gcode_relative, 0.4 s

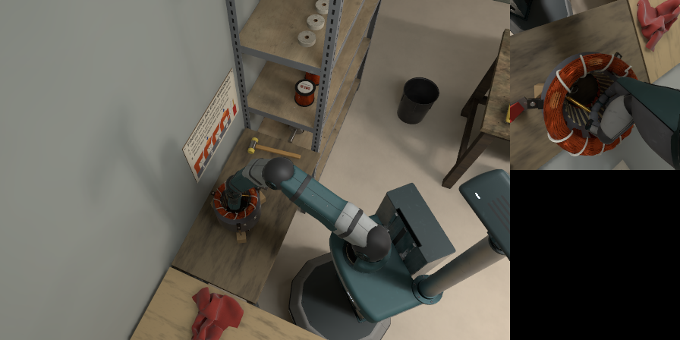R 365 -487 938, -18 -67 -72, 45 60 -67, 0, tips 18 38 106, 19 51 108, 7 45 63. Base. Camera 443 246 2517, -11 -46 -88, -94 35 -6

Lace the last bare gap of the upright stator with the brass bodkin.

G91 G1 X-10.6 Y3.5 Z-9.3 A7.1 B5.2 C2.7 S0.0
